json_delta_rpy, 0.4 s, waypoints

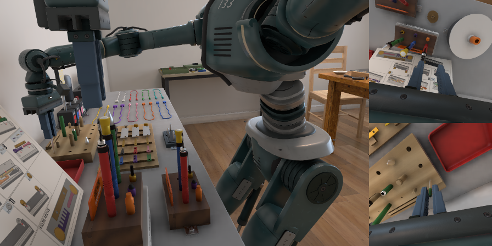R 600 -115 98, -1 -1 -100, 30 95 -1, 10. L 379 358 291, 2 -2 -100, 0 100 -2, 27. Base. Camera 320 699 354, -14 -94 -30, -99 16 -5

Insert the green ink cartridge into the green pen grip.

{"right": {"position": {"x": 0.1, "y": 0.1, "z": 0.5}, "rotation": {"roll": 0.0, "pitch": -0.1, "yaw": 0.0}, "grip": 0.00}, "base": {"forward": -0.1, "left": 0.1, "turn_left": 0.0}}
